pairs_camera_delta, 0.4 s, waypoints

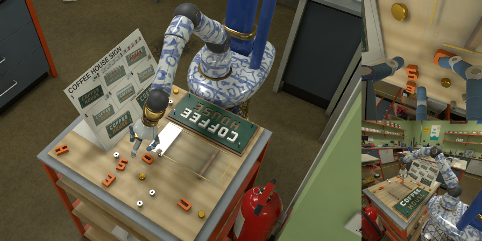R -158 100 1361, -33 66 68, 60 70 -39, 65, tips 0 -41 147, 35 20 147, -35 20 147. Base. Camera 1209, 1 -62 -79

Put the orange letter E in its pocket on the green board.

position x=-106 y=+103 z=-70 rotation rx=-18.4 ry=+10.7 rz=+1.1 grip=-1 thumb thumb_x=+0 thumb_y=+0 thumb_z=+0 index index_x=+0 index_y=+0 index_z=+0 middle middle_x=+0 middle_y=+0 middle_z=+0 | base forward=+0 left=+0 turn_left=+0.0
